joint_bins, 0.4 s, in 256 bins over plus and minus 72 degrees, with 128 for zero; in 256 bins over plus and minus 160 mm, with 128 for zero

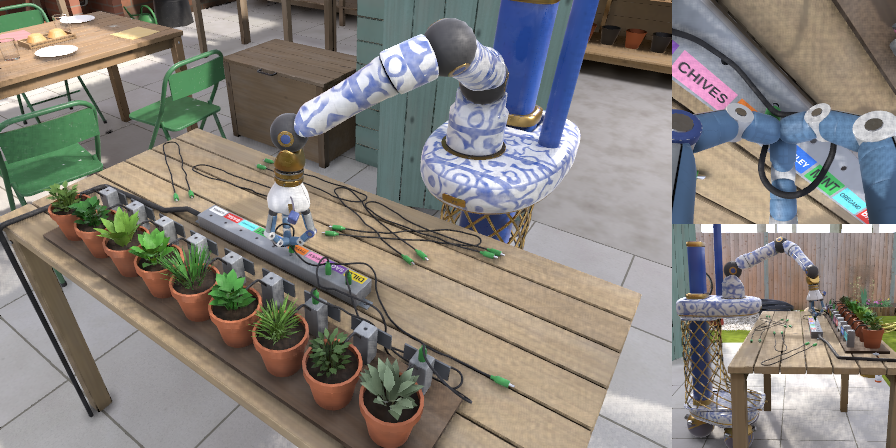R joints -13 59 -53 91 60 54 12, 568 -185 69, 11 -1 -99, 30 -95 4, 0, tips 0 -11 132, 6 1 133, -6 3 134. Torso joints 560. Base. Camera 1185 421 736, -64 -49 -58, -60 80 -1

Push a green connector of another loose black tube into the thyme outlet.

130 133 126 118 120 139 137 0 128 128 128 128 128 128 128 128 128 128 128 128 128
